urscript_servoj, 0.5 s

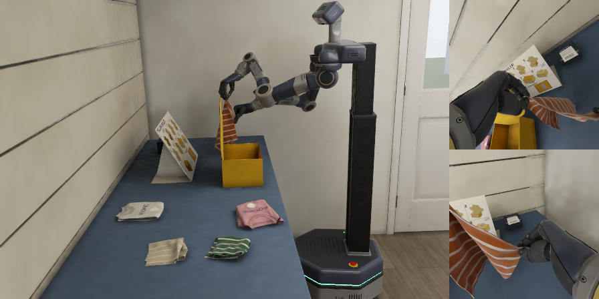R joints 63 39 -92 103 2 -43 94, 577 -128 179, 48 57 -67, 85 -49 19, 0, tips 14 41 125, 21 51 126, 4 50 125, -13 47 122, -28 49 109. L joints -9 75 -52 69 8 -111 62, 593 -8 328, 10 16 -98, -93 -34 -16, 0, tips 15 -45 122, 21 -56 125, 4 -57 124, -12 -53 122, -27 -56 109. Torso joints 637. Base. Camera 260 2282 728, 15 -95 -29, -99 -14 -4
servoj([1.0980, 0.6798, -1.6082, 1.8007, 0.0361, -0.7427, 1.6414]) # right
rq_move(255) # right
set_thumb([0.014, 0.041, 0.125]) # right
set_index([0.021, 0.051, 0.126]) # right
set_middle([0.004, 0.050, 0.125]) # right
set_ring([-0.013, 0.047, 0.122]) # right
set_little([-0.028, 0.049, 0.109]) # right
servoj([-0.1651, 1.3104, -0.9055, 1.2085, 0.1451, -1.9386, 1.0827]) # left
rq_move(255) # left
set_thumb([0.015, -0.045, 0.122]) # left
set_index([0.021, -0.056, 0.125]) # left
set_middle([0.004, -0.057, 0.124]) # left
set_ring([-0.012, -0.053, 0.122]) # left
set_little([-0.027, -0.056, 0.109]) # left
set_torso([0.637])
set_base([0.000, 0.000, 0.0000])

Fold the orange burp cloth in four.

servoj([1.0269, 1.0635, -1.6193, 1.7815, 0.4367, -0.7723, 1.4561]) # right
set_thumb([0.017, 0.056, 0.120]) # right
set_index([0.020, 0.041, 0.122]) # right
set_middle([0.004, 0.046, 0.124]) # right
servoj([-0.0570, 1.2539, -0.9034, 1.3397, 0.2142, -1.8947, 1.0282]) # left
set_thumb([0.016, -0.049, 0.120]) # left
set_index([0.021, -0.052, 0.123]) # left
set_middle([0.004, -0.056, 0.124]) # left
set_torso([0.636])
